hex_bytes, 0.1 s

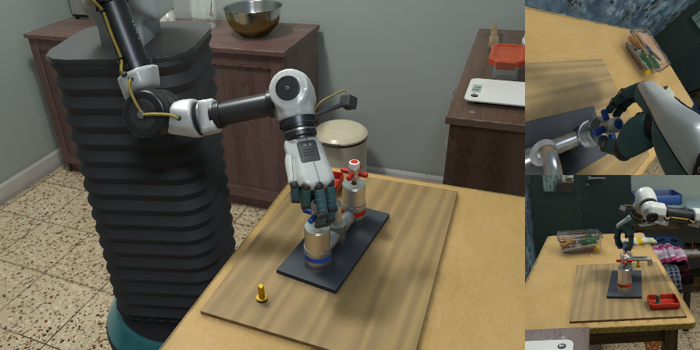R 65 543 795, -1 100 1, 22 1 -98, 36, tips 15 21 124, 24 73 125, 7 72 125, -10 42 57, -22 41 52. Base. Camera 682, -3 50 87, 100 7 0

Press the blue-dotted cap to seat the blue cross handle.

7FF7FF7B38008008009E180080080080080080080080080080080080080A7F5836800800800
